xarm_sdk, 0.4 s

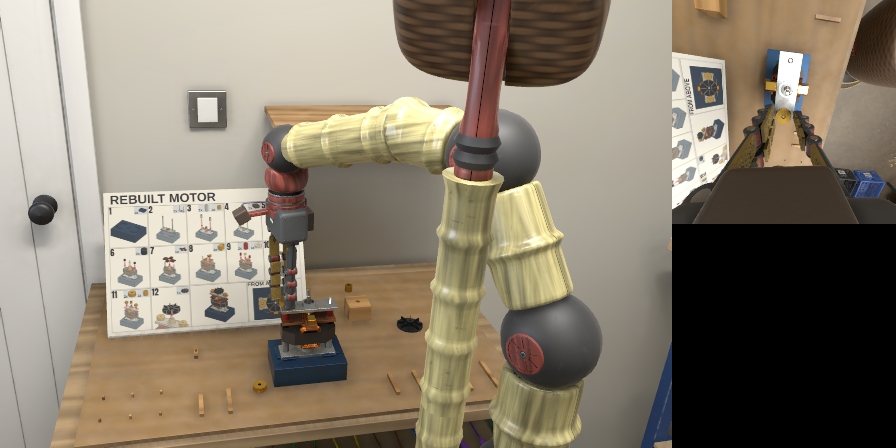R 532 143 181, 0 -1 -100, -100 4 0, 31. Base. Camera -439 520 766, 83 -40 -39, -42 -91 5
arm.set_servo_cartesian([532.5, 143.0, 181.2, 180.0, -0.7, -92.4])
arm.set_gripper_position(199)
base.move(0.0, 0.0, 0.0)

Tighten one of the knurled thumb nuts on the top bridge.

arm.set_servo_cartesian([532.2, 142.6, 181.2, 179.3, -0.5, -37.1])
base.move(-0.1, -0.1, 0.0)
